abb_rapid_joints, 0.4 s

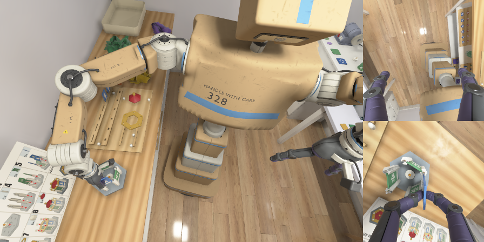R joints 86 51 -107 74 -68 4 73, 422 -443 180, 3 3 -100, 76 65 4, 0, tips 0 -6 145, 0 8 146. L joints 147 23 -102 110 -84 52 -96, 294 183 533, 0 0 -100, 0 -100 0, 126, tips 0 75 146, 0 -74 147. Torso joints 660. Base. Camera 506 -143 972, -50 -4 -86, -23 97 8
T_ROB_R: MoveAbsJ [86.5,51.5,-107.0,74.0,-67.8,3.8,72.7], vmax, fine, tool0;
T_ROB_R: g_MoveTo 0.0;
T_ROB_R: Set_thumb [0.0,-6.0,145.4];
T_ROB_R: Set_index [0.0,8.5,145.8];
T_ROB_L: MoveAbsJ [146.9,23.4,-102.3,110.0,-83.7,52.4,-96.2], vmax, fine, tool0;
T_ROB_L: g_MoveTo 126.1;
T_ROB_L: Set_thumb [0.0,74.6,146.0];
T_ROB_L: Set_index [0.0,-74.0,146.6];
Set_torso [660.0];
Set_base [0.0,0.0,0.0];

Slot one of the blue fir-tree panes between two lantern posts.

T_ROB_R: MoveAbsJ [81.3,49.2,-107.4,69.3,-62.9,3.6,70.9], vmax, fine, tool0;
T_ROB_R: Set_thumb [0.0,9.1,137.4];
T_ROB_R: Set_index [0.0,-15.4,132.0];
Set_base [0.1,0.0,0.0];
